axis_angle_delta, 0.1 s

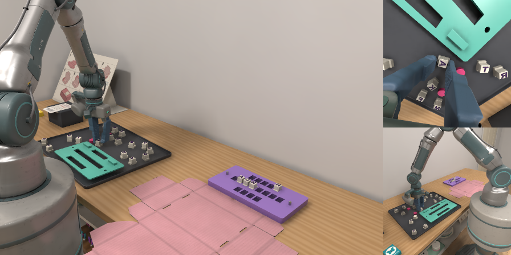R 391 369 787, -1 -1 -100, -51 86 0, 25. Base. Camera -66 -869 1371, 55 74 -38, 81 -59 2

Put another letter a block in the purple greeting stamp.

position: 0.0 0.0 0.0; gripper: 0.0
